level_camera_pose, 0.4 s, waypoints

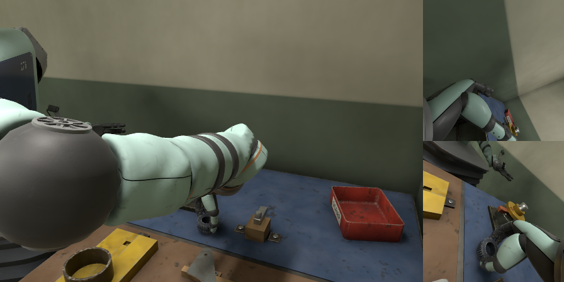R -16 373 525, -1 100 0, -35 0 94, 34, tips 12 16 104, 20 63 105, 4 63 105. L -298 289 846, 68 -31 -67, -73 -24 -63, 81, tips 13 10 103, 18 -89 104, 3 -90 105. Camera 394, -1 37 93, 100 3 0
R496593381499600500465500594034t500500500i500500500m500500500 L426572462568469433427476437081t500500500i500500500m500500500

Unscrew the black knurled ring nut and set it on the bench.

R496595381500600500465500594037t500499500i500502500m500501500
